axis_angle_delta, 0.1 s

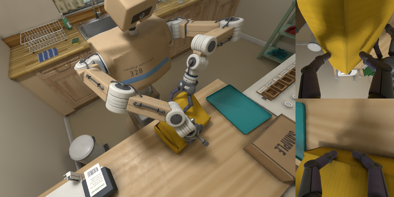R 515 18 917, 9 42 -91, 10 -91 -41, 37, tips 0 -27 146, 0 26 146. L 362 16 1023, 9 -46 -88, 99 11 4, 70, tips 0 44 146, 0 -43 147. Base. Camera 629 -269 1609, -55 25 -80, 55 83 -12

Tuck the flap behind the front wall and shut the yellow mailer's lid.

right position: 0.0 0.0 0.0; rotation: -0.23 -0.10 -0.97 0.1; gripper: 3.7; index: 0.0 0.0 0.0
left position: 0.3 0.1 -0.5; rotation: 0.12 -0.98 0.16 3.3; gripper: 6.9; thumb: 0.0 0.1 0.0; index: 0.0 0.0 0.0
base: 0.0 0.0 0.0
